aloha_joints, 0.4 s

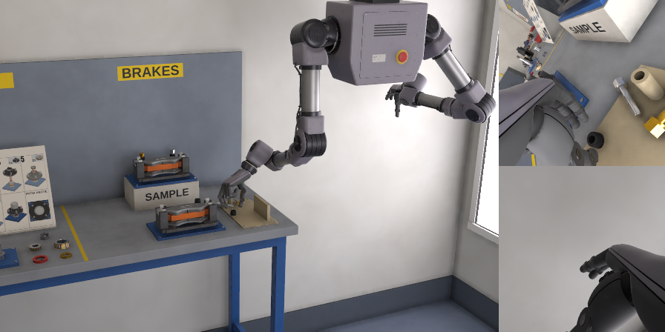R joints -28 35 127 -15 -45 53, 418 -400 1178, 42 -11 -90, 87 -22 43, 96, tips 15 -12 123, 26 105 124, 5 106 125, -16 106 122, -40 102 103. L joints -15 2 82 -39 -74 85, 268 394 895, -22 6 -97, -24 -97 0, 37, tips 15 -21 124, 23 -73 125, 5 -73 125, -11 -40 66, -27 -38 59. Torso joints 714. Base. Camera -1845 1240 1783, 87 -38 -31, -39 -92 1
[-0.256, 0.036, 1.438, -0.673, -1.298, 1.481, 0.39, 0.015, -0.021, 0.124, 0.023, -0.073, 0.125, 0.005, -0.073, 0.125, -0.011, -0.040, 0.066, -0.027, -0.038, 0.059, -0.494, 0.610, 2.216, -0.263, -0.790, 0.924, 1.00, 0.015, -0.012, 0.123, 0.026, 0.105, 0.124, 0.005, 0.106, 0.125, -0.016, 0.106, 0.122, -0.040, 0.102, 0.103, 0.714, 0.000, 0.000, 0.000]

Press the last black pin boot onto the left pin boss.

[-0.241, 0.038, 1.343, -0.687, -1.234, 1.534, 0.39, 0.015, -0.020, 0.124, 0.022, -0.073, 0.125, 0.005, -0.074, 0.125, -0.011, -0.040, 0.066, -0.027, -0.038, 0.059, -0.494, 0.610, 2.216, -0.263, -0.789, 0.924, 1.00, 0.015, -0.012, 0.123, 0.026, 0.105, 0.124, 0.005, 0.106, 0.125, -0.016, 0.106, 0.122, -0.040, 0.102, 0.103, 0.714, 0.000, 0.000, 0.000]
